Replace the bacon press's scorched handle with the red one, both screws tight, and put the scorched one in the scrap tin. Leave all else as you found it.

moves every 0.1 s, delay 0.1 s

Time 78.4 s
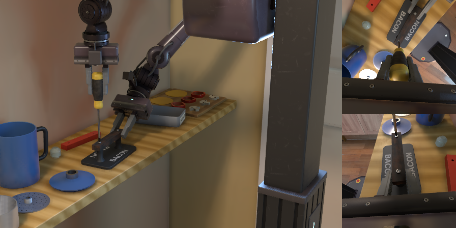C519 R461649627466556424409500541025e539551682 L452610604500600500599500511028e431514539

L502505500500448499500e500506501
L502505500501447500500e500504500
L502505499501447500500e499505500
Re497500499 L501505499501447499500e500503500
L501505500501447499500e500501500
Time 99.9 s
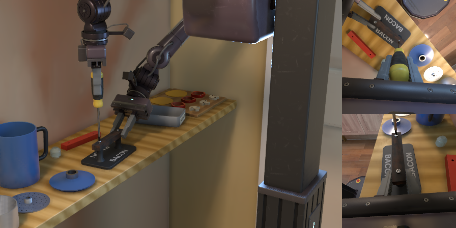C519 R461649627466556424409500541025e538550682 L451610605500600500525500403028e438492548

L501505497500444499500
L502505497500444500500
L502505498500444500500
L502505498500443499500e495518496
L502505498501443499500e496516496
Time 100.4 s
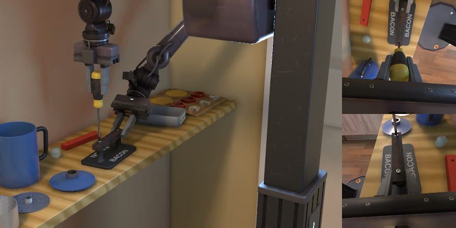C519 R461649627466556424409500541025e538550682 L452610605499600500596500471028e434501544

L502505498501444500500
L502505498500444499500
L501505499500444499500e497514497
L501505499500444499500e498512498
L502505499501443500500e498514497
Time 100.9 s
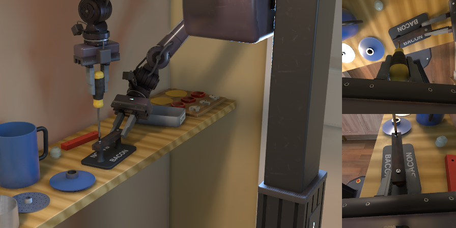C519 R461649627466556424409500541025e538550682 L452610605500600500573500568028e432508542

L502505499501443500500
L501505499501444499500
L500505499501444499500e499514496
Re498501499 L500505499501444499500e500505500
Re498500499 L500505499501444499500e500505500
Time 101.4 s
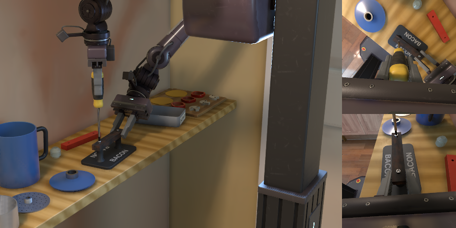C519 R461649627466556424409500541025e538550682 L452610605500600500477500597028e431514540

L500505499500444500500e500503501
L500505499500444500500e500504501
Re500501499 L500505498501443500500e500503499
L500505498501443500500e499503498
L500505498501444500500e499507498
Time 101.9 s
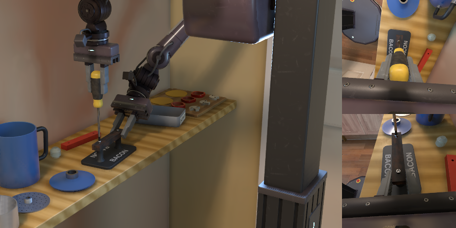C519 R461649627466556424409500541025e538550682 L451610605500600499404500529028e431514540

Re498500499 L500504498501448500500e499507498
L500500498501467499500e500502497
L500496498500491500500
L501496499500520500500
L501497499500543500500
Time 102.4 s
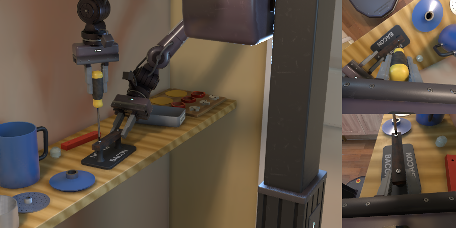C519 R461649627466556424409500541025e539551683 L451609605500600500408500462028e431514539

L502499498500553500500e502486505
L502498499501555500500
L502499499501555500500
L501500498500555500500
L501499498500555501500e504487508
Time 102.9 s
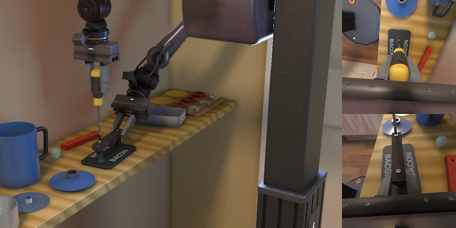C519 R461649627466556424409500541025e538550682 L452609605500600500415500552028e432508541

L501499498500555500500
L501499498500555500500e505486508
L501500498501555500500
L501499498501555500500e506485507
L501499498500555500500
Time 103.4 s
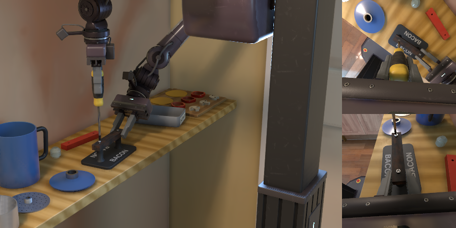C519 R461649627466556424409500541025e538550682 L452609605500600500503500600028e434500544

L501499498500555500500
L500499497501555500500e507485506
L500499497501555500500
L500499498500555500500e504494504
L500499498500555500500e501500502
